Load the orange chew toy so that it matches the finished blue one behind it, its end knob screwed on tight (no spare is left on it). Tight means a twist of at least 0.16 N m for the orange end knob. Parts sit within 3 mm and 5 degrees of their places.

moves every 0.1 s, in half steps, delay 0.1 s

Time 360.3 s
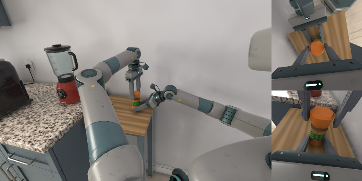C527 R493632443422555530536500593056e622620395 L496609443500600500461500408066e456553368

L501496499500350500500
L502498496500350500500
L501498499500350500500
L501498499500348500500
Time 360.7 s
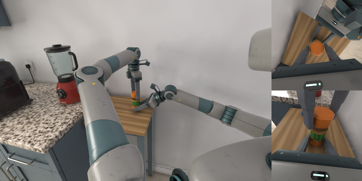C527 R493632443422555530536500593056e622620395 L496609443500600499544499410066e457550367

L501498499501348501500
L500498497501350501500
L502498496500350500500
L500498497500350500500e511482497
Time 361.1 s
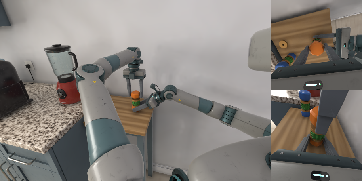C527 R493632443422555530536500593056e622620395 L496609443500600500597500475066e457548367

L500498497500348500500
L500498497500348500500
L501498499500348500500
L500496497500350500500
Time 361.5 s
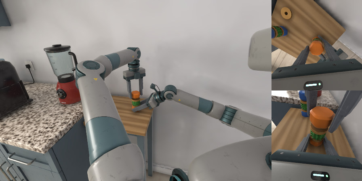C527 R493632443422555530536500593056e622620395 L496609443500600500588500548066e458544366

L500498497500350500500
L500498497501350501500
L500498497500356500500
L501498499500426500500
